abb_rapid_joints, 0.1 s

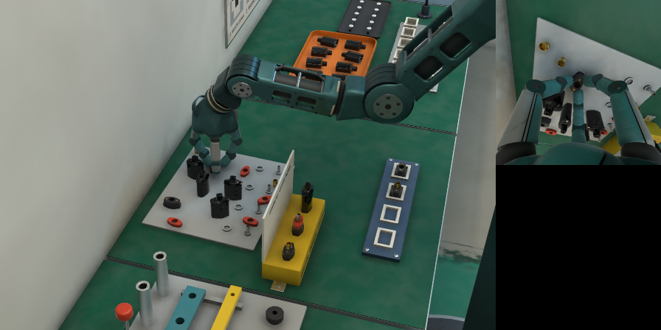R joints -56 30 71 -15 -63 -157, 399 422 25, 0 0 -100, -82 -57 0, 18, tips 0 -19 153, 14 8 152, -14 8 152. Torso joints 689. Base. Camera -737 895 979, 71 -34 -62, -43 -90 0
MoveAbsJ [-55.6,29.5,70.8,-14.8,-63.0,-157.1], vmax, fine, tool0;
g_MoveTo 17.8;
Set_thumb [0.0,-18.8,152.5];
Set_index [14.4,8.3,152.3];
Set_middle [-14.0,8.1,151.8];
Set_torso [688.6];
Set_base [0.0,0.0,0.0];

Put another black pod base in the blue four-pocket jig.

g_MoveTo 2.8;
Set_thumb [0.0,-11.8,149.6];
Set_index [7.8,4.6,149.4];
Set_middle [-9.0,5.1,149.8];
Set_base [0.1,0.0,0.0];
